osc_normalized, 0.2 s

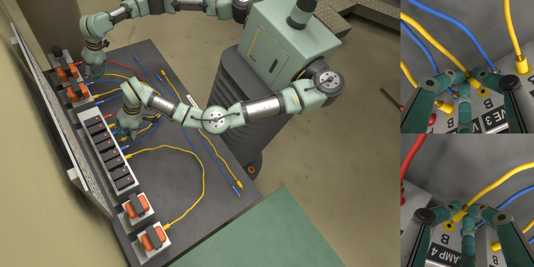R 617 -429 59, 22 3 -98, -10 100 0, 8, tips 0 -18 149, 7 6 148, -7 7 147. L 618 -90 59, 25 8 -97, 4 100 9, 9, tips 0 16 149, 8 -7 147, -7 -9 147. Base. Camera 732 379 962, -36 -33 -87, -83 53 15

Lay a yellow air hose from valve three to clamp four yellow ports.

[0.033, 0.000, 0.000, 0.000, 0.006, 0.010, 1.00, 0.000, 0.000, 0.000, 0.000, 0.000, 0.000, 0.000, 0.000, 0.000, 0.035, -0.001, -0.005, -0.006, 0.004, 0.016, 1.00, 0.000, 0.000, 0.000, 0.000, 0.000, 0.000, 0.000, 0.000, 0.000, 0.000, 0.000, 0.000]
